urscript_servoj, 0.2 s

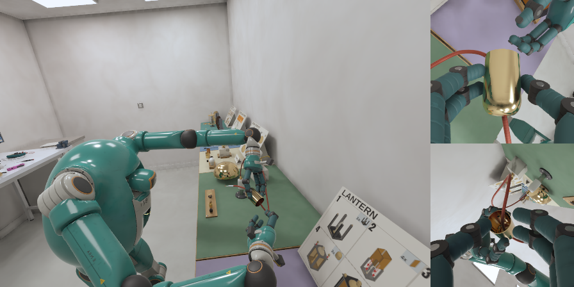R joints 44 38 0 67 -65 76 -29, 593 -210 203, 30 95 -11, -70 14 -70, 23, tips 0 -21 145, 12 20 146, -12 19 146. L joints 103 11 -57 22 -69 83 -104, 588 -119 233, -13 -60 -79, -68 -53 51, 37, tips 0 28 146, 12 -27 146, -12 -26 146. Torso joints 474. Base. Camera 453 -738 643, 1 95 -30, 99 -5 -10
servoj([0.7760, 0.6626, 0.0070, 1.1697, -1.1423, 1.3275, -0.5105]) # right
rq_move(208) # right
set_thumb([0.000, -0.021, 0.145]) # right
set_index([0.012, 0.020, 0.146]) # right
set_middle([-0.012, 0.019, 0.146]) # right
servoj([1.7939, 0.1851, -0.9992, 0.3886, -1.2102, 1.4481, -1.8195]) # left
rq_move(179) # left
set_thumb([0.000, 0.028, 0.146]) # left
set_index([0.012, -0.027, 0.146]) # left
set_middle([-0.012, -0.026, 0.146]) # left
set_torso([0.474])
set_base([0.000, 0.000, 0.0000])

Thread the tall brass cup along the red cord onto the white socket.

servoj([0.6991, 0.6862, 0.0249, 1.3237, -1.1795, 1.2493, -0.4938]) # right
rq_move(206) # right
set_middle([-0.012, 0.020, 0.146]) # right
servoj([1.7925, 0.1879, -0.9994, 0.3956, -1.2104, 1.4471, -1.8163]) # left
rq_move(209) # left
set_thumb([0.000, 0.023, 0.145]) # left
set_index([0.012, -0.022, 0.145]) # left
set_middle([-0.012, -0.023, 0.145]) # left
